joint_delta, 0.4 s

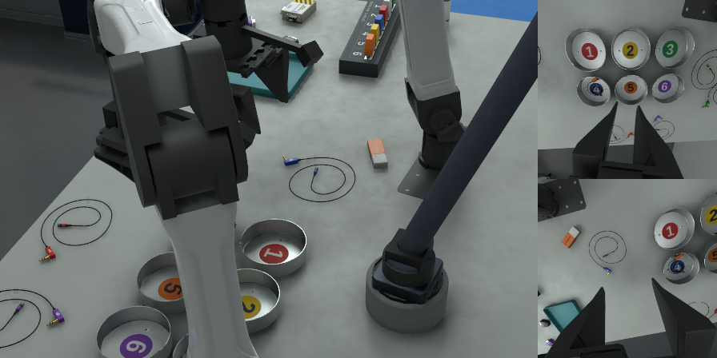R joints 36 10 89 86 89 37, 254 -122 146, -8 -5 -100, 1 100 -5, 75. L joints 42 13 86 83 91 37, 258 91 143, -1 4 -100, 9 100 4, 30. Camera -230 690 781, 40 -67 -62, -87 -48 -5

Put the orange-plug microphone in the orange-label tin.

R367411597491500369500 L556602441452498405500
